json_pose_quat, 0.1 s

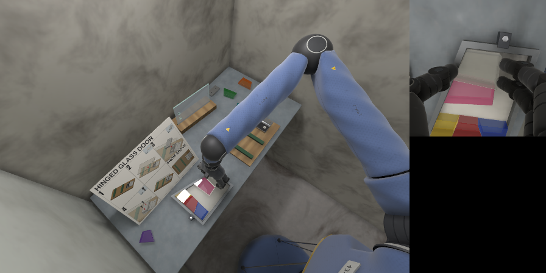R 653 -93 48, 1 -1 -100, -100 -6 -1, 59, tips 0 -41 176, 15 40 178, -15 40 178. Base. Camera 465 131 990, 34 -35 -88, -77 -64 -4
{"arm": {"position": [0.653, -0.093, 0.048], "rotation": [0.000, -0.727, 0.687, -0.006], "gripper": 0.059, "thumb": [0.000, -0.041, 0.176], "index": [0.015, 0.040, 0.178], "middle": [-0.015, 0.040, 0.178]}, "base": [0.000, 0.000, 0.000]}

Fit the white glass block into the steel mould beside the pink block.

{"arm": {"position": [0.652, -0.093, 0.043], "rotation": [0.006, -0.728, 0.685, -0.012], "gripper": 0.044, "thumb": [0.000, -0.022, 0.172], "index": [0.015, 0.026, 0.175], "middle": [-0.015, 0.026, 0.175]}}
